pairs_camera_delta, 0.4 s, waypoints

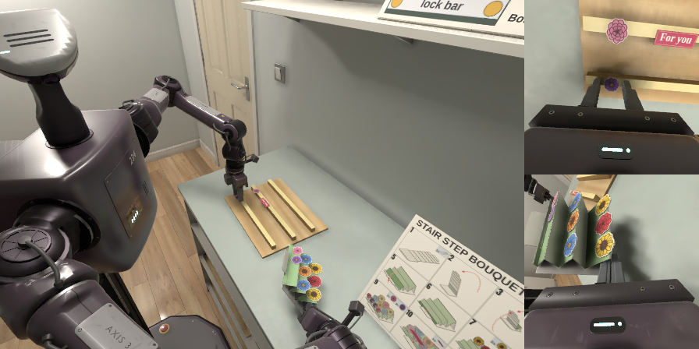R 126 349 767, -19 -8 98, 80 57 20, 0. L -96 84 1158, 3 81 59, 46 51 -72, 37. Base. Camera 787, -4 -81 -59

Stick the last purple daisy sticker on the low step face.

R: position x=+0 y=+0 z=+0 rotation rx=+0.1 ry=+0.0 rz=+0.0 grip=-1 | L: position x=+0 y=+1 z=+0 rotation rx=+0.0 ry=-0.1 rz=+0.1 grip=-13 | base forward=+0 left=+0 turn_left=+0.0
